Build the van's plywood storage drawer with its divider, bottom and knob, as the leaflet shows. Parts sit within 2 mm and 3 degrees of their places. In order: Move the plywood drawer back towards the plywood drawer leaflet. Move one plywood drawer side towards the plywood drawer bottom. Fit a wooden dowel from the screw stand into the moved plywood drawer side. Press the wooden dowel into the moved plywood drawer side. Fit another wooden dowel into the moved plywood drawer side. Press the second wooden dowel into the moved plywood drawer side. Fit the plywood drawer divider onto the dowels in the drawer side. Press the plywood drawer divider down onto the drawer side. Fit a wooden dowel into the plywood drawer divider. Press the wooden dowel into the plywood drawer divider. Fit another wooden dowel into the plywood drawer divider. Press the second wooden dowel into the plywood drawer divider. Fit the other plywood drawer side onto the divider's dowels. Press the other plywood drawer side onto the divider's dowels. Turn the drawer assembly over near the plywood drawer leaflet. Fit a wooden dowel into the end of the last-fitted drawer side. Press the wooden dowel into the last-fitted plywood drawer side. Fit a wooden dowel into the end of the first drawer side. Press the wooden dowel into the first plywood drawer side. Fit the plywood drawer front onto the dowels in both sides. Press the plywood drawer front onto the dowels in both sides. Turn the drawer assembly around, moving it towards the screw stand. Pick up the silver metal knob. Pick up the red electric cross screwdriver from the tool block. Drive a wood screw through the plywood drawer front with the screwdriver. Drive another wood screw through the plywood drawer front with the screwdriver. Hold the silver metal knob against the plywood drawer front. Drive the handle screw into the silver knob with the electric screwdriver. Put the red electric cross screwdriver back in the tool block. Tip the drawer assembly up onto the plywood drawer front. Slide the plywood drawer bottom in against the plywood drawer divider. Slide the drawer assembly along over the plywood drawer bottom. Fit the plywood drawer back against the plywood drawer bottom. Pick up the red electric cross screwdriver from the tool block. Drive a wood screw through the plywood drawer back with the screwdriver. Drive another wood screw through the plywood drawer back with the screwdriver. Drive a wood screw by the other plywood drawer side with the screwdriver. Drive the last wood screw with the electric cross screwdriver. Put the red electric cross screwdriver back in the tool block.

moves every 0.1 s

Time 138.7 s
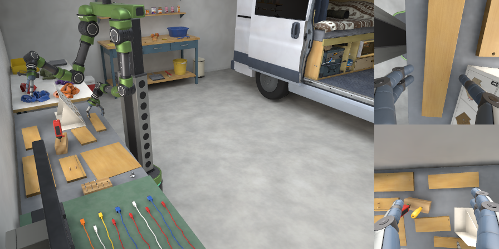C526 R238668728480596479446507584126t500425646i512574647m488574647e291664805 L318745804500600499413499450087t500553645i512448647m488448647e396674756

L493503504
hold
hold
hold
hold
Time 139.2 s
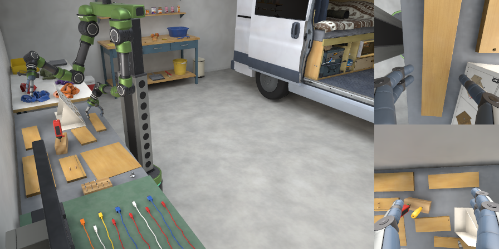C526 R238668728480596479446507584126t500425646i512574647m488574647e291664805 L316746805500600500412500452087t500553645i512448647m488448647e395674757

L501510502
L501521502
L500525502500500499500
L500523501
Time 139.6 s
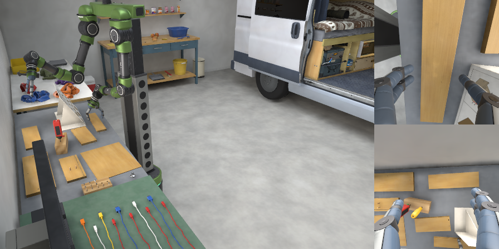C526 R238668728480596479446507584126t500425646i512574647m488574647e291664805 L316752805500600500412500452087t500553645i512448647m488448647e393673758

L500519501
L501517500
L501511500
L501505500
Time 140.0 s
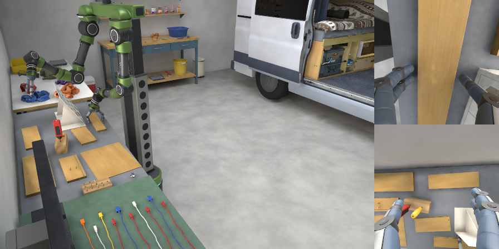C526 R238668728480596479446507584126t500425646i512574647m488574647e291664805 L315758805501600500412501452087t500553645i512448647m488448647e391673760

hold
hold
Rt500504500i500496500m500496500 Lt500496500i500504500m500504500
Rt500512500i500488500m500488500 Lt500495500m500505500
Rt500512500 Lt500495500i500505500m500505500
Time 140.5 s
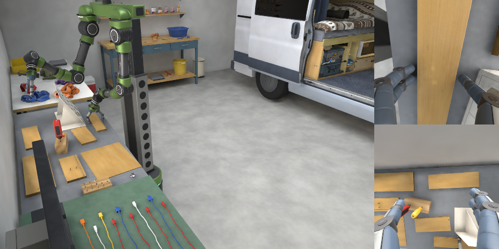C526 R238668728480596479446507584126t500427646i512571647m488571647e291664805 L315758805501600500412501452084t500551645i512450647m488450647e391673760

Rt500511499i500490499m500489499 Lt500495500i500505500m500505500
Rt500511499i500490499m500489499 Lt500495500i500505500m500505500
Rt500511500i500489500m500489500 Lt500495500i500505500m500505500
Rt500512500i500488500m500488500 Lt500495500i500505500m500505500
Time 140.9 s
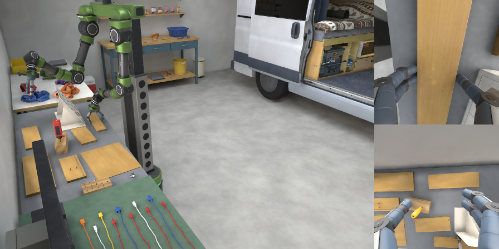C526 R238668728480596479446507584093t500445645i512555646m488554646e291664805 L315758805501600500412501452071t500545645i512456647m488456647e391673760

Rt500513500i500488500m500487500 Lt500499500i500505500m500501500
Rt500512500i500488500m500488500 Lt500491499i500507499m500507499
Rt500512500i500488500m500488500 Lt500471494i500521497m500522497
Rt500512500i500488500m500488500 Lt500455484i500535492m500536492
